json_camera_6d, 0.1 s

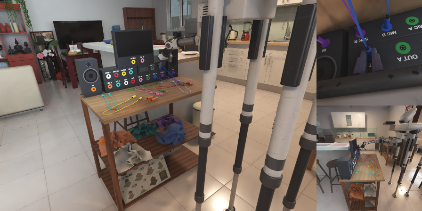R 26 -332 1501, -29 57 77, -82 26 -51, 13. Base. Camera 1209, -5 -92 -39
{"arm": {"position": [0.026, -0.332, 1.501], "rotation": [0.490, 0.777, -0.395, -0.822, 0.261, -0.506], "gripper": 0.013}, "base": [0.000, 0.000, 0.000]}

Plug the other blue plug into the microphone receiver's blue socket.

{"arm": {"position": [0.026, -0.331, 1.501], "rotation": [0.490, 0.776, -0.397, -0.822, 0.260, -0.506], "gripper": 0.028}, "base": [0.000, 0.000, 0.000]}
